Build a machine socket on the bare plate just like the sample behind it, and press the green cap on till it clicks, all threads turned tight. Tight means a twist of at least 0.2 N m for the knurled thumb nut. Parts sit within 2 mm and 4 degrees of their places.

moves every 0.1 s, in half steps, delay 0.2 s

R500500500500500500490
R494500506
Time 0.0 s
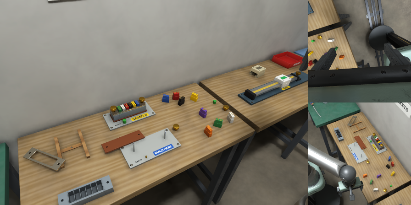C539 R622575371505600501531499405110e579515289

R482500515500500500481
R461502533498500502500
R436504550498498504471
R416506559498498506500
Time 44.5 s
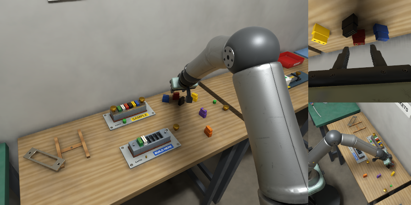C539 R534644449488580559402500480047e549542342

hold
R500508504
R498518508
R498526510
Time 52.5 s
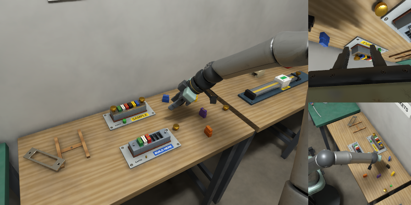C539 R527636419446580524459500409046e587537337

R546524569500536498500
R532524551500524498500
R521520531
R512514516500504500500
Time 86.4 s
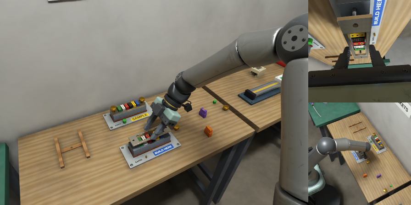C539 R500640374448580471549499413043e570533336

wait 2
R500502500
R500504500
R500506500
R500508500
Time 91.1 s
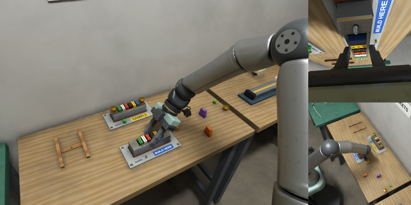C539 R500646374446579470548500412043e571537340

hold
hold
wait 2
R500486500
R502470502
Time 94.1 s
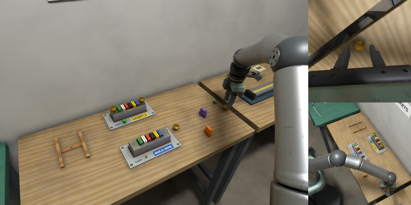C539 R592648432500600500499500400044e581549351

R500510500
R500520498
R500526498
R500526500500500500490
R500522500
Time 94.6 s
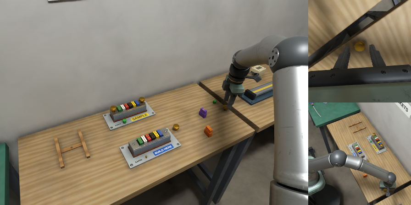C539 R592650431500600500499500400044e581550352

R500514500
hold
hold
R498500500500500500466
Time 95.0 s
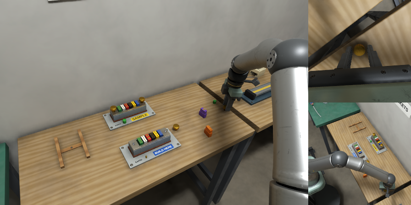C539 R592655431500600500499500400034e581552353

hold
R500500500
hold
hold
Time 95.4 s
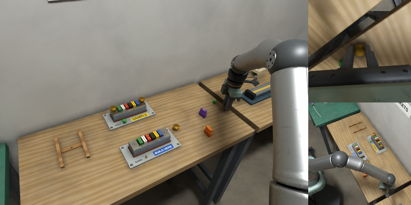C539 R592655431500600500499500400025e581552353

hold
R500486500
R496470498500498500500
R478452485500488500500
R457442473500474500500
R433444458500452500500
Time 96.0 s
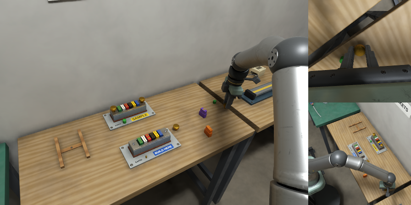C539 R590649430500600500503500400025e580548351

R416456445500436500500
R408468439500426500500
R404474439498420500500
R404482439498416500500
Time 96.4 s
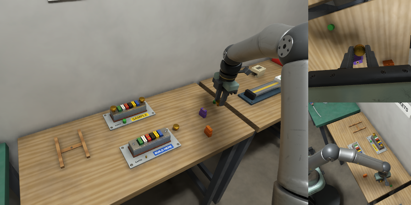C539 R573638419500600500547500412025e576536339

R404486437498414500500
R402490437500414500500
R402494437500414500500
R402496437498418500500
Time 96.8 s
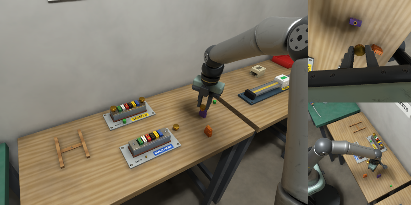C539 R551635405501600500591499459025e572530331

R404498439498422502500
R408502441500430502500
R414504445500440500500
R427506454500458500500
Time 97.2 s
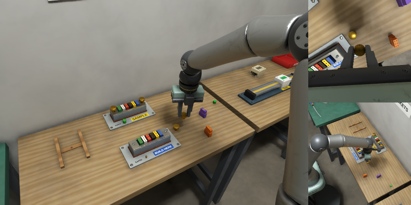C539 R529635391501600500598499519025e568527326

R445510464500476500500
R467514479498488502500
R484516492
R498510498500500500500
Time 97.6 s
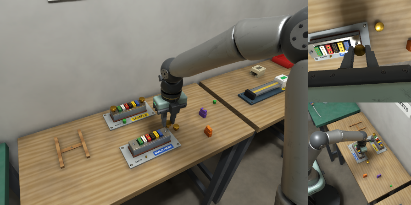C539 R516637383501600500591499541025e564527326

hold
hold
hold
R500500502
R500502502
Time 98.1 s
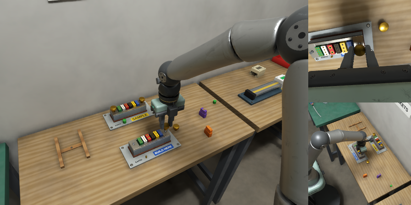C539 R516638383501600500591499541025e564528327

R500506502
R500508500
R500510500
R500510500
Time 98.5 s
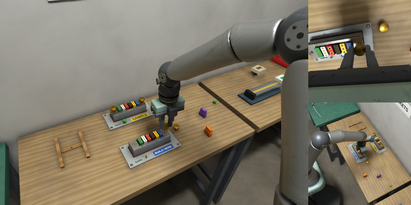C539 R516640383501600500591499541025e564528327

R500510500
R500508500
R500506500
hold
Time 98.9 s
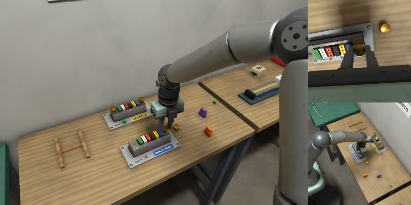C539 R516642383501600500591499541025e563529328

hold
R500502502500548500500
R500502500502596502500
R500502500502612502500
R500502500500612500500e469494483
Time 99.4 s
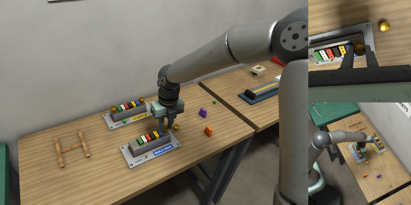C539 R516642383501600500599500517025e561528327

R500502500500610500500
R500502500500612500500
R500502500500612502500
R500502500500612500500
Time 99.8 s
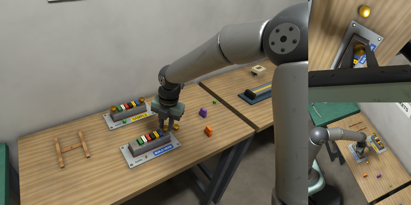C539 R516642383500600500577500436025e555527323

R500502500500612500500
R500502502502612500500
R500502502500612500500
R500502502500612500500
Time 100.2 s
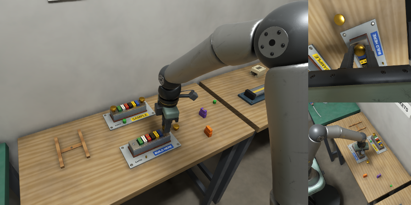C539 R516642383500600500501500400025e550527321

R500502502502612500500
R500502502502612500500
R500502502500610500500
R500502502500610500500
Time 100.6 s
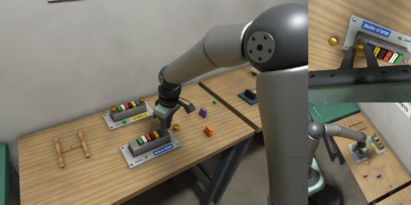C539 R516642383500600500425500434025e545527318

R500502502502612500500
R500502502502612500500
R500502502500612500500
R500502502500612500500
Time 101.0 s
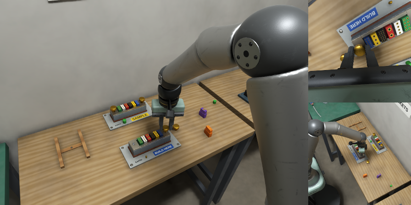C539 R516642383500600500401500514025e540527316

R500502502502612500500e466508485
R500502502500612500500
R500502502500612500500
R500502502502612500500
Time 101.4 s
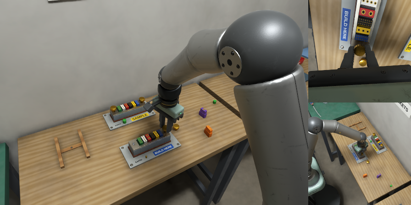C539 R516642383500600500446500584025e533529313

R502502502500612500500
R502502502500612500500
R502502502500612500500
R500502502500610500500
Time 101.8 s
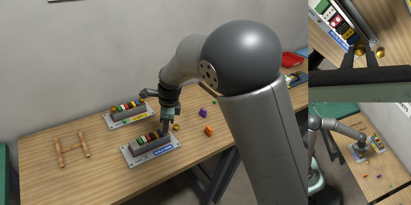C539 R516642383500600500530500596025e527531310

R500502502500610500500
R500502500500604500500
R500502500500564500500
R500502500500522500500
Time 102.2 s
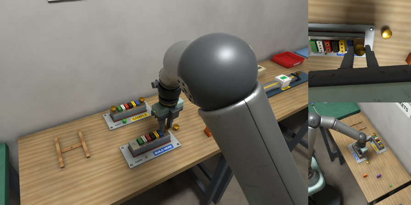C539 R516642383500600500595500532025e519535306

hold
hold
R500502500500498500510
hold
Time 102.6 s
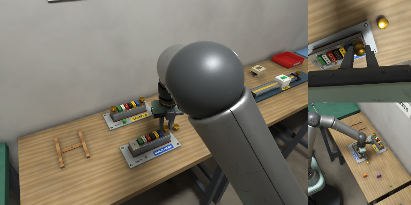C539 R516642383500600500597500523025e518536306

hold
hold
R500500500500494500500
R500498500500454500500
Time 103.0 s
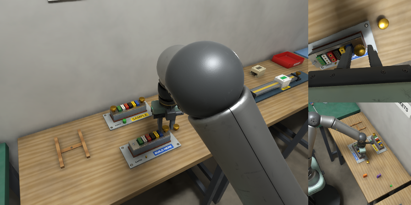C539 R516642383500600500597500524035e518536306

R502498500500412500500
R502498500500394500500
R500500500500390498500
R500500500500390500500
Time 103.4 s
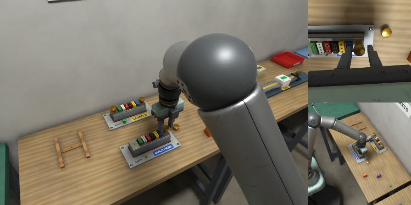C539 R516642383500600500570500571035e524533308

R500500500500392500500
R500500500500392500500
R500500500500390500500
R500500500500390500500
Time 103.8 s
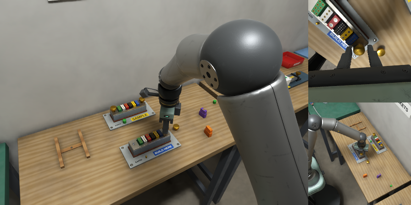C539 R516642383500600500482500598035e531530312

R500500500500390500500
R500500500500390500500
R500498500498392500500e520496509
R500500500498392500500
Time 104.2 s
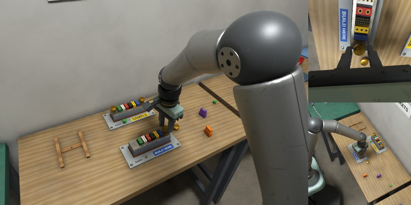C539 R516642383500600501420500560035e538528314

R498502500500390500500
R500500500500390500500
R500500500500390500500
R500500500500390500500
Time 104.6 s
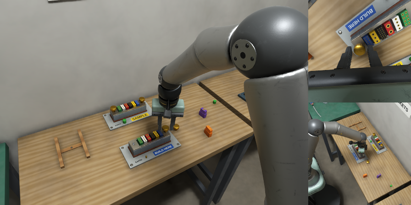C539 R516642383500600500402500480035e542527317

R500500500500390500500
R500500500500390500500
R500500500500392500500
R500500500500392500500
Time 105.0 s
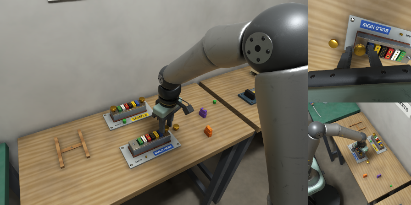C539 R516642383500600500451500413035e548527320

R500500500500390500500
R500500500500390500500
R500500500500390500500
R500500500500390500500
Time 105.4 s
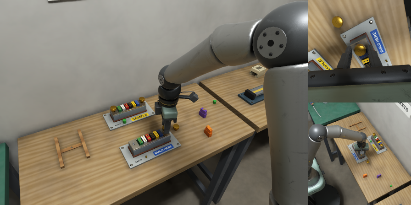C539 R516642383500600500532500405035e553527322

R500500500500390500500
R500500500500390500500
R500500500500392500500
R502500500500392500500
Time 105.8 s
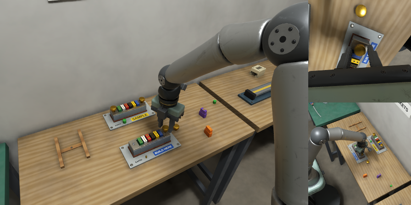C539 R516642383500600500592500462035e558528325

R502500500500398500500
R500500500500436500500e508502504
hold
hold
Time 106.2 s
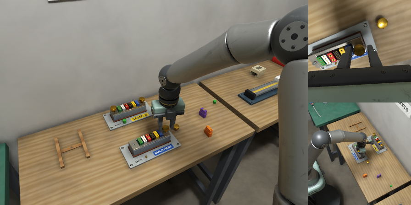C539 R517642383500600500596500530035e562528328

hold
R500500500500500500465
hold
hold
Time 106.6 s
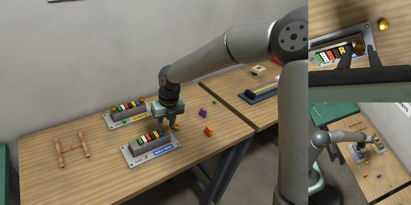C539 R516642383500600500595500531025e562528327

hold
R502500500500508500500
R502500500500548500500
R502502500500590500500
R502502500500608500500
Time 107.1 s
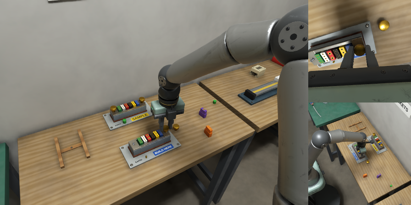C539 R516642383500600500597500523025e561528327

R500502500500610500500
R500502500500610500500
R500502500500610500500
R500502500500610500500
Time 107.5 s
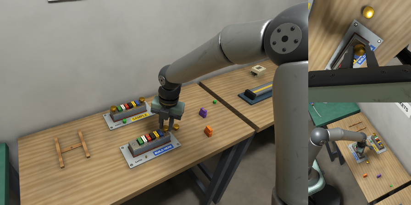C539 R516642383500600500584500445025e556527324

R500502500500610500500
R500502500502610500500
R500502502502610500500
R500502502500610500500
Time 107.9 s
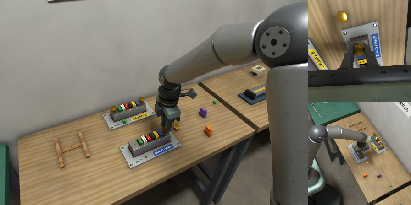C539 R516642383500600500514500401025e551527321

R500502502500610500500
R500500502502610500500
R500500502502610500500
R500500502500612500500
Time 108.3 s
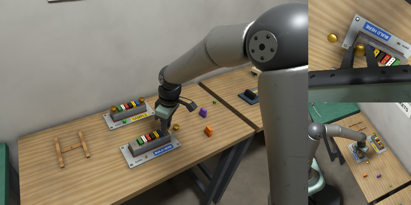C539 R516642383500600500427500431025e546527319

R500502502500610500500
R500500502502610500500
R500500504500610500500
R502500502500610500500e468506485
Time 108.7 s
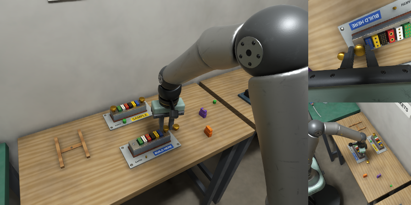C539 R516642383500600500400500499025e541527316

R502502502502610500500
R502502502502610498500
R502502502500610500500
R502502502500610500500
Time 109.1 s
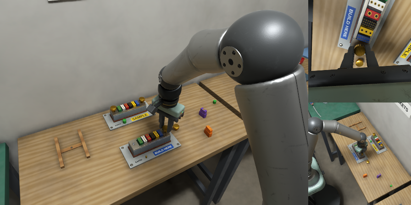C539 R516642383500600500434500575025e535529313

R502502502500610498500
R502502502500612498500
R502502502500612500500
R502502500500610500500
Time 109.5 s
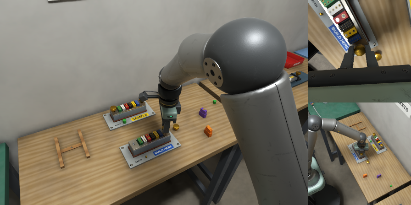C539 R516642383500600500513500599025e528531310

R502502500500610500500
R502502500500610500500
R502502500500602500500
R502500500500562500500
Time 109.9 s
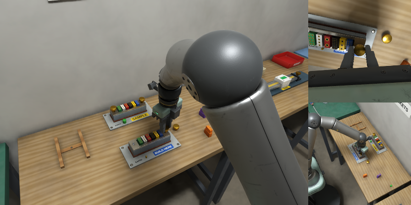C539 R516642383500600500583500555025e520534307

R502500500500520500500
hold
R502500500500500500500
R502500500500500500510
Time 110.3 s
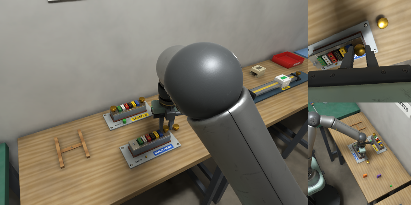C539 R516642383500600501598500520025e517536306

hold
hold
hold
R498502498500492500500
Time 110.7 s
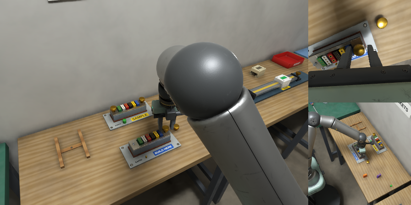C539 R517642383500600501598500520035e517536306

R498502498500452500500
R500500500500410498500
R502498502500394498500
R500500500498390500500
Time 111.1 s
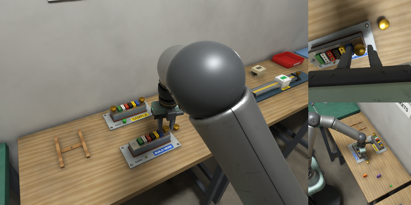C539 R516642383500600501590500544035e521534307

R500500500498390500500
R500500500500390500500
R500500500500390500500
R500500500500390500500
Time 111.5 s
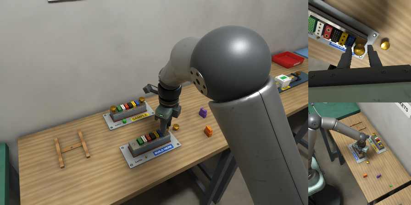C539 R516642383501600500527500596035e529531311

R500500500500390500500
R500500500500390500500
R500500500498390500500
R500498500498390500500
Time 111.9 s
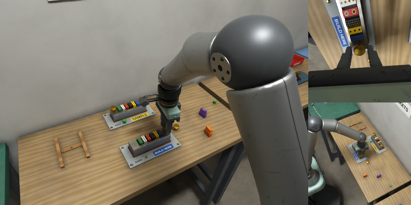C539 R516642383500600501436500577035e536528314

R500500500500390500500
R500500500500390500500
R500500500500390500500
R500500500500390500500e518498509
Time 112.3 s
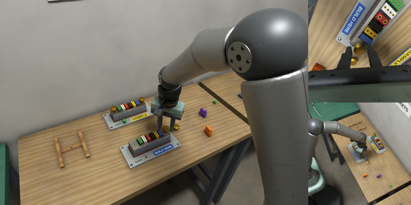C539 R516642383500600500401500513035e542527317

R500500500500390500500
R500500500500390500500
R500500500500390500500
R500500500500390500500
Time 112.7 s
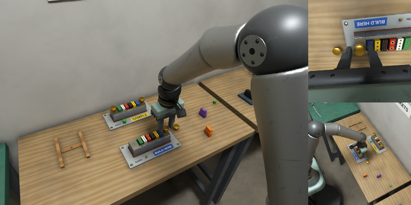C539 R516642383500600501425500434035e546527319

R500500500500390500500
R500500500500390498500
R500500500500390498500
R500500500500390500500
